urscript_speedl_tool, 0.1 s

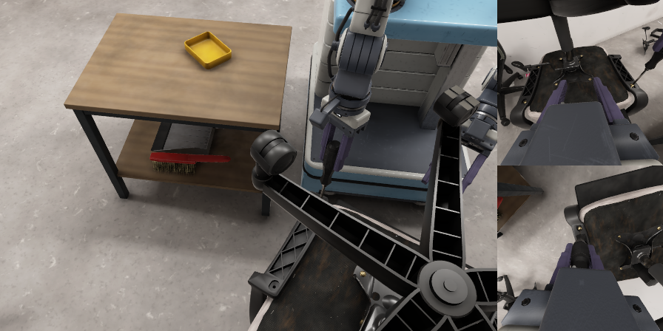R 160 627 467, -4 99 -12, 64 -7 -77, 27. L 369 637 410, -55 41 -72, -79 0 61, 50. Camera 1288, -1 81 59, 100 1 0

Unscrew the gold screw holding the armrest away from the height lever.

speedl(in_tool([-0.004, 0.000, -0.040, -0.03, -0.01, 0.29]), a=5) # right
rq_move(255) # right
speedl(in_tool([0.000, 0.000, 0.000, 0.00, 0.00, 0.00]), a=5) # left
rq_move(96) # left
